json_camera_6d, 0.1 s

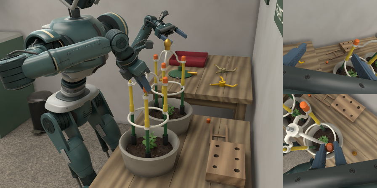R 14 -26 972, 43 67 61, 57 33 -76, 19. L 193 -293 1461, 68 57 -46, -72 39 -57, 110. Base. Camera 776, -4 -91 -42
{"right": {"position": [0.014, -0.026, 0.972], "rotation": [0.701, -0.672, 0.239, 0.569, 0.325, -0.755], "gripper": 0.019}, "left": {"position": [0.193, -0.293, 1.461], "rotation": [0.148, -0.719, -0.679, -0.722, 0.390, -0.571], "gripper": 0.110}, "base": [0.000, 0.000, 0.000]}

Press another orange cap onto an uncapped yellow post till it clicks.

{"right": {"position": [0.014, -0.017, 0.976], "rotation": [0.700, -0.673, 0.239, 0.570, 0.325, -0.755], "gripper": 0.000}, "left": {"position": [0.193, -0.293, 1.461], "rotation": [0.148, -0.719, -0.679, -0.722, 0.390, -0.571], "gripper": 0.110}, "base": [0.000, 0.000, 0.000]}
